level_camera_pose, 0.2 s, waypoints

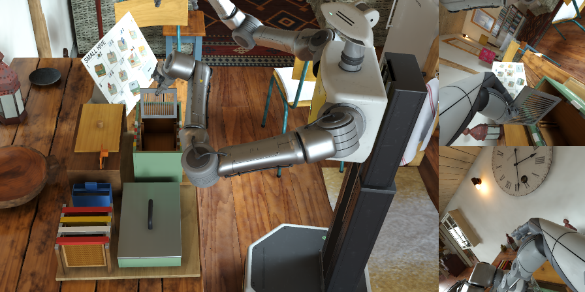R -87 808 1602, 8 37 -93, -97 -18 -15, 104, tips 9 -10 133, 25 112 135, 7 113 135, -11 113 131. L -146 1088 1493, -42 91 3, 7 7 -100, 0, tips 17 -43 134, 18 -57 136, 7 -48 67, -11 -47 60. Base. Camera 1379, 4 67 75, 100 -6 0
R478702650508537407403482485104t500500500i500500500m500500500r500500500 L463772623458591503507507400000t500500500i500500500m500500500r500500500 B500500500

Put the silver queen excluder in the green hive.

L463776623459591504507508401000t503467484i507534481r500501500
